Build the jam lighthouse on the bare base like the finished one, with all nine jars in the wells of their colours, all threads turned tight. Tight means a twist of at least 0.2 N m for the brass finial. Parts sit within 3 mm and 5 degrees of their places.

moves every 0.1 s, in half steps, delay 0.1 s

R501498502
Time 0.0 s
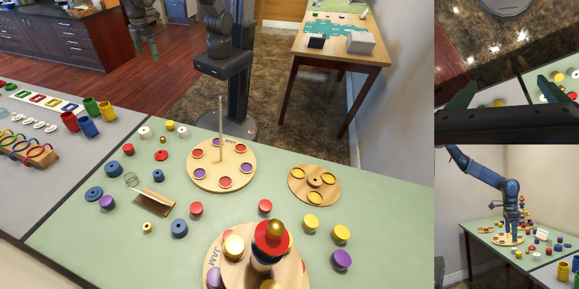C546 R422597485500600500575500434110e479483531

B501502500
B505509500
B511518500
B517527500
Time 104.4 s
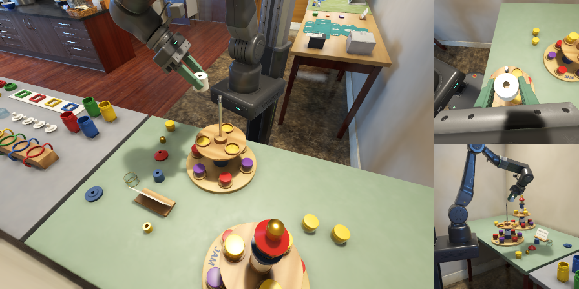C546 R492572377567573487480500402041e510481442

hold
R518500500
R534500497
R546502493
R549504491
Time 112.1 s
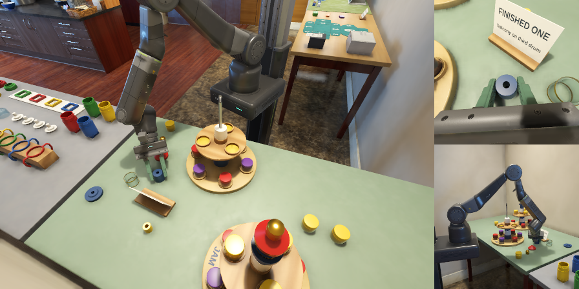C546 R446654357522573435405500468037e464522413

R509444505500492500500
R517428507500484500500
R529410513500476500500
R542398517500468500500
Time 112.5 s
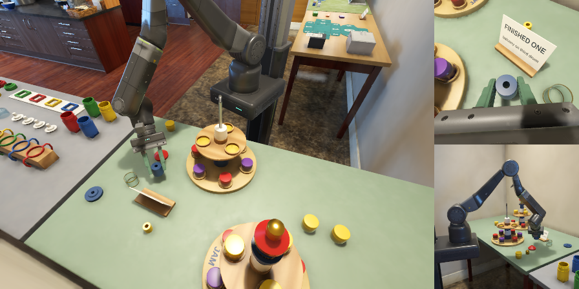C546 R448641358527573437408500461037e471512418

R554392523500462500500
R559396525502458499500
R560400526500456500500
R562404527500456500500
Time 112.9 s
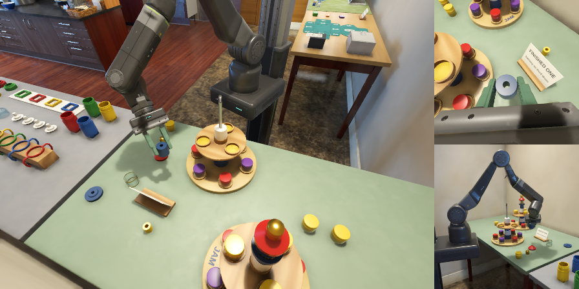C546 R461616363545573449425500434037e483498425

R565406528500456500500
R565406528499456498500
R568406529499456498500
R568406529500456500500
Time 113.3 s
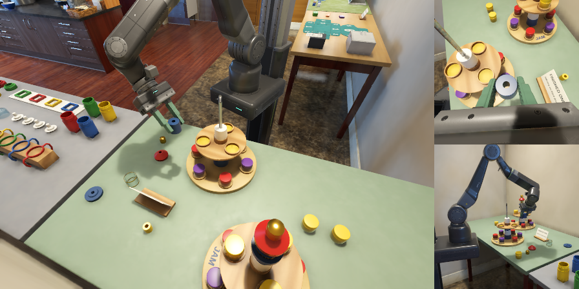C546 R473598369557573463446500416037e495489432

R567408527502460499500
R562414525501466497500
R551430522499474498500
R541446520499482498500
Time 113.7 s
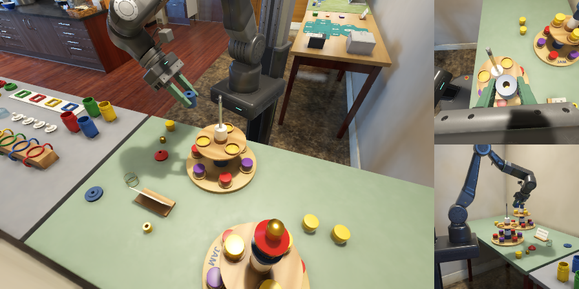C546 R486580374565573480471500404037e506483439

R532462515500488500500
R524474513500490500500
R514486506
hold
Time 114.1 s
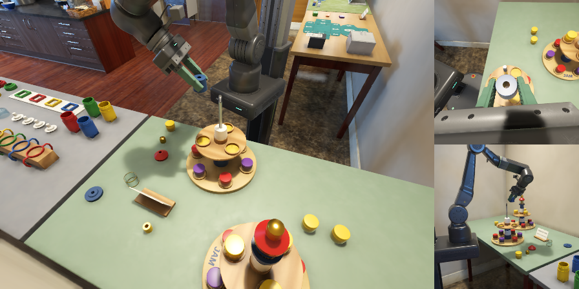C546 R492572377567573486480500402037e511481442

hold
R501498502
R503498501
R517498498
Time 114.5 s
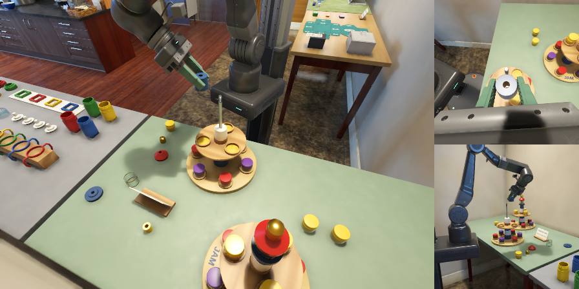C546 R492572377567573486480500402037e511481442

R531500496
R544502494
R547504492
R541508493
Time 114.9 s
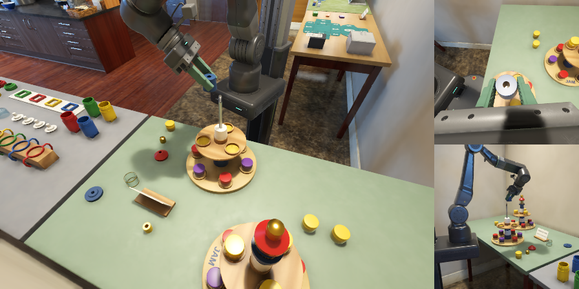C546 R502573375567573486480500402037e514480443

R530512494
R519516497
R509518500
R501516502
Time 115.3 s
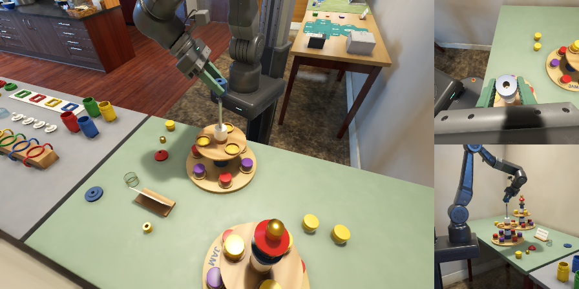C546 R505576375567573486480500402037e515480442

R498512501
R499508503
hold
hold
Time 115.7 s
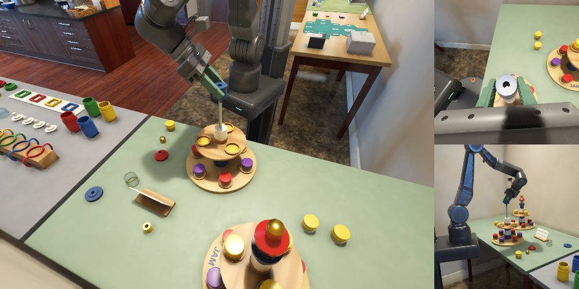C546 R505578375567573486480500402037e515481441

R501498502
R501502502
R501524502
R501548502
R500572500
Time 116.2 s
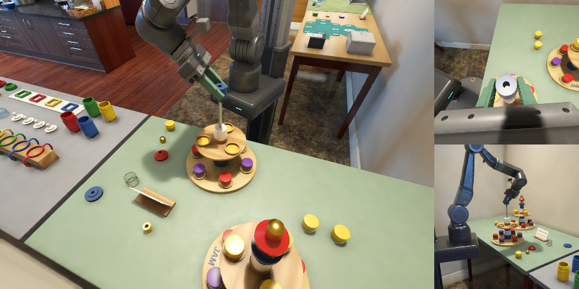C546 R505582375567573486480500402037e513482439

R500584500
R501578502
R501562502
R501548502
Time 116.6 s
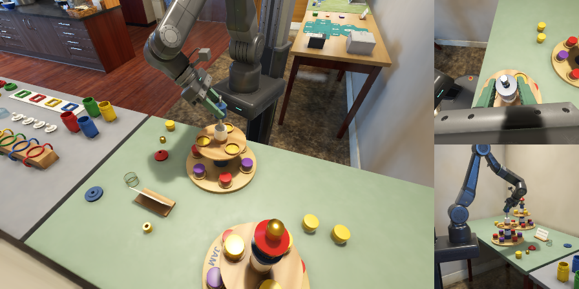C546 R505598375567573486480500402037e507486429

R501538502
R501528502
R501520502
hold
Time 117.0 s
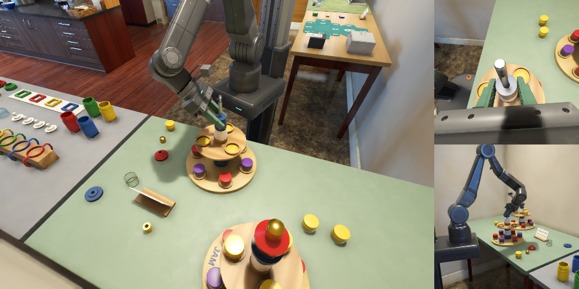C546 R505606374567573486480500402037e505489425

hold
R501498502
hold
R501498502500500500512
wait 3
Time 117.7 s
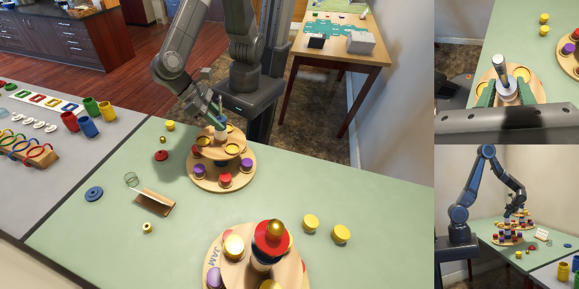C546 R505607374567573486480500402037e505489425

hold
hold
R499498503
R487486506
R475470508
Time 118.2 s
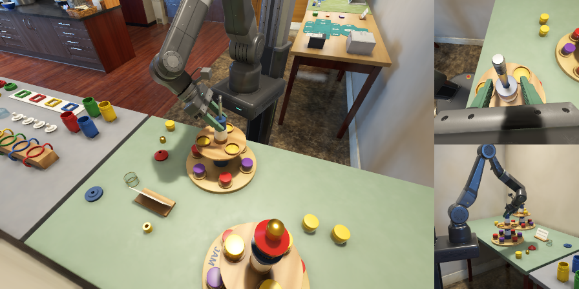C546 R505607375567573486480500402049e504489425

R467450510500498500500
R464430509501492502507
R474404506500482504500
R496388500500474504500
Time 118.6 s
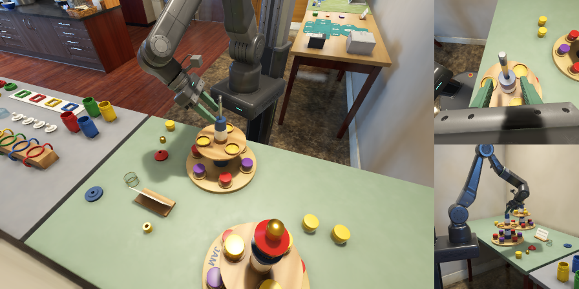C546 R497591376566574491486500401055e507485432

R528394484501468506500
R556416464501466506500
R580456445499462507500
R593494434499460507500
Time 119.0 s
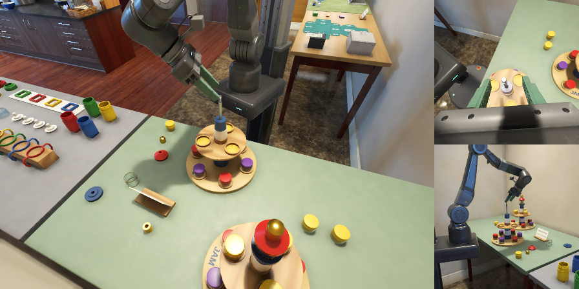C546 R507574369563578507511500401056e515483433

R595526431499458507500
R589544432496458506500
R579558434496458506500
R572570438495456507500
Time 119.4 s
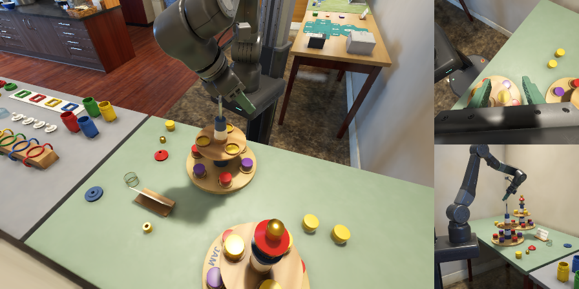C546 R525582354553581525542500409056e522490417

R565580441495456507500
R559586444495456507500
R557588443493456508500
R558588440492456506500
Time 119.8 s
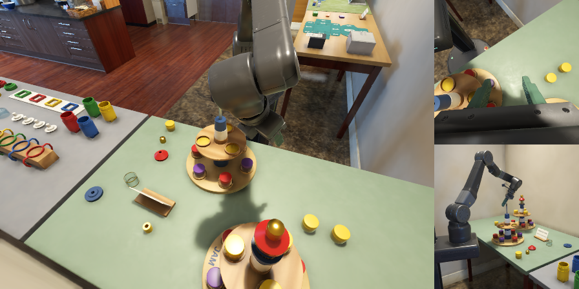C546 R537598343540584536566501425056e532503398

R559586442491458504500
R559586440491460504500
R561582439493460504500
R563580438493462504500
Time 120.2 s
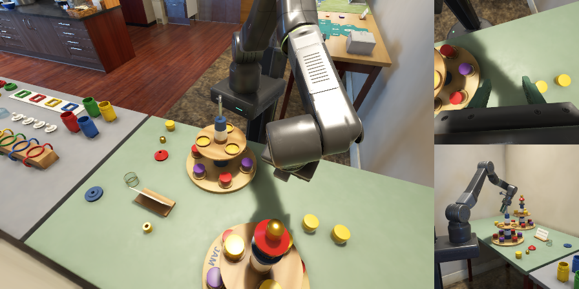C546 R550617329524588542586500450056e544521383

R559578440493466504500
R555572444492472502500
R542562455494478501500
R532550466496484500500
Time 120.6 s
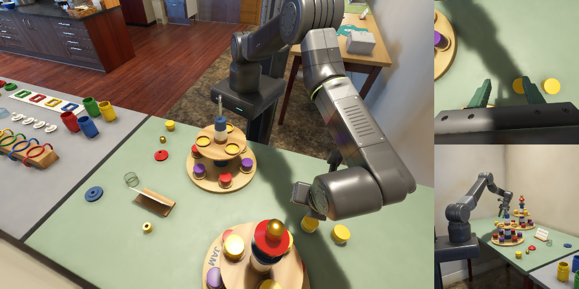C546 R563634316512590542596500472056e554540374

R521538479496490500500
R513530489496492500500
R505516497
R502504499500500500500
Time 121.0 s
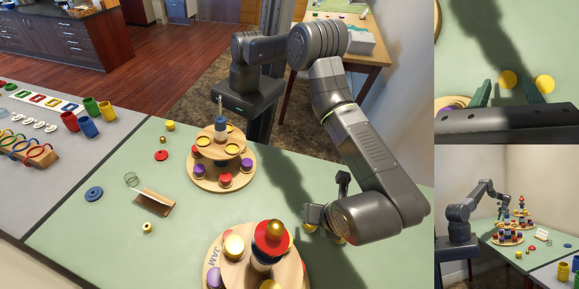C546 R567642312508591541598500480056e557548371

hold
R499498503
R500502504
R501518506
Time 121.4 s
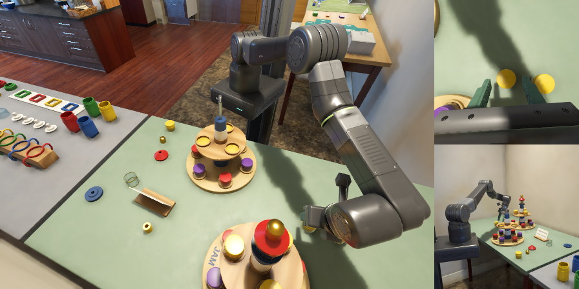C546 R567642312509591542598500480056e557548371

R501534511
R502538513
R501534511
R502526508
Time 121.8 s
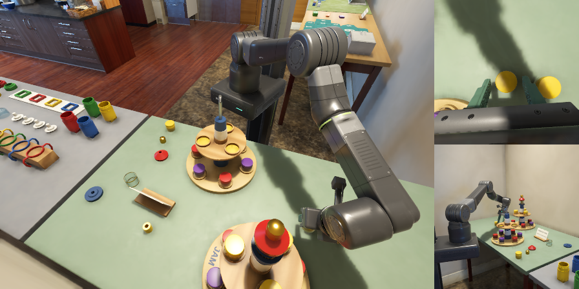C546 R567649313509591542598500480056e558551370

R501518506500500500473
R500510504
hold
hold
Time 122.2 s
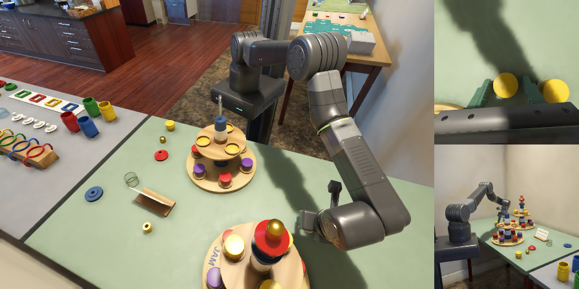C546 R567653314509590542598500480041e558553370

hold
hold
R499494503
R499478503
R498458505
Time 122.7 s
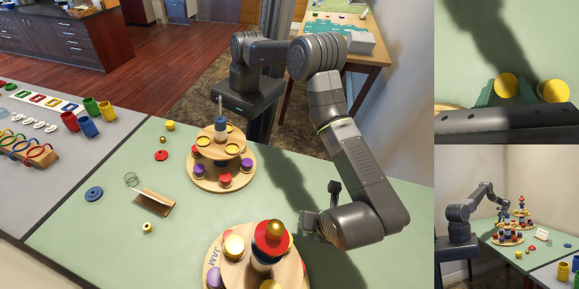C546 R567652314509590542598500480040e558552370

R487438515
R473424527
R452418544
R434420561
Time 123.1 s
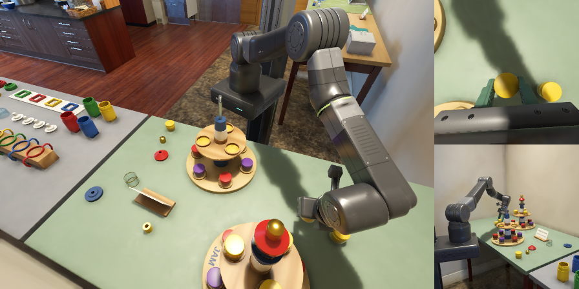C546 R562637319509591541598500480040e554537375

R423428574
R417436576
R415444580501496502500
R413448581500492500500
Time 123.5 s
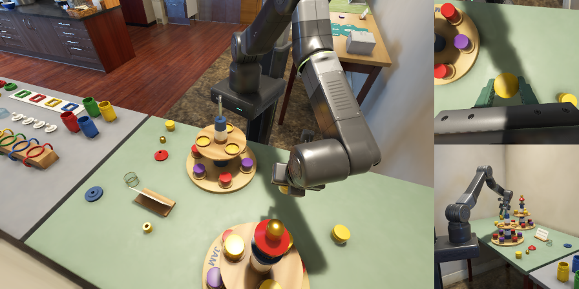C546 R544624335509591541598500480040e544516387

R412450584500482500500
R410452584501472502500
R413456581501468502500
R417460576501468502500
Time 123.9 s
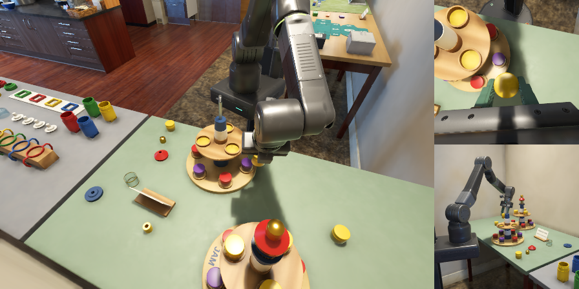C546 R525614352502591542600500497040e536502399

R430470566501474502500
R445482552501480502500
R461496535500486500500
R476506523500492500500
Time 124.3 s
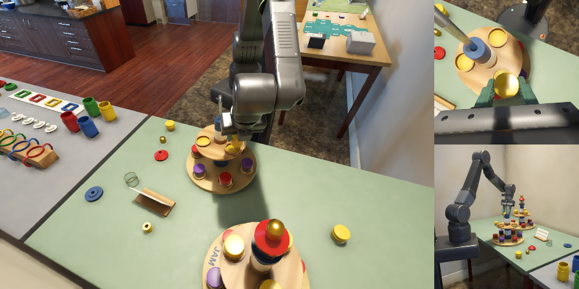C546 R513610363495591542599500513040e532496407

R486506513
R495502504500498500500
hold
hold
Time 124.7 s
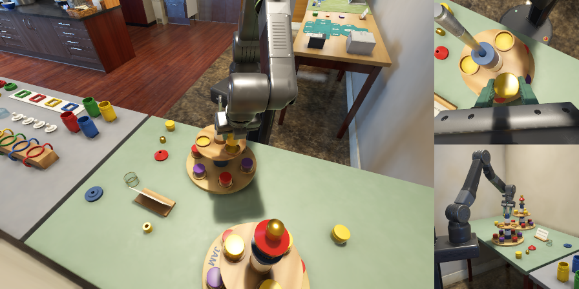C546 R512611364494591542599500515040e532496407

hold
hold
R498498505
hold
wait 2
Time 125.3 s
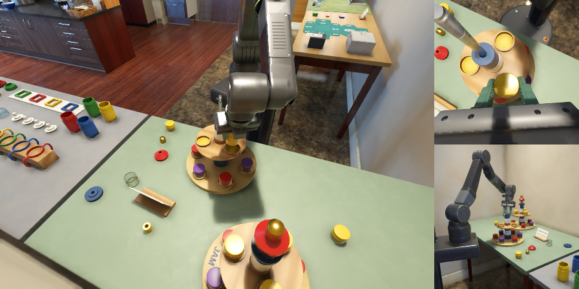C546 R511611365494591542599500515040e531496407

R499516503
R498530501
R500534500
R500528500
R499520503
